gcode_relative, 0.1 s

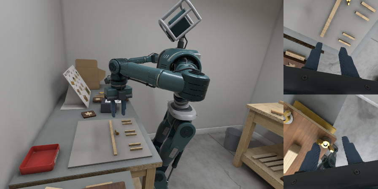R 420 -538 107, -1 -3 -100, -60 -80 3, 46. L 355 384 196, -3 1 -100, -87 -50 2, 36. Base. Camera 274 998 498, -3 -95 -32, -100 0 7

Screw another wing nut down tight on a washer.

T1 G91 G1 X2.3 Y2.9 Z-2.0 A0.5 B0.0 C2.8 S23.1
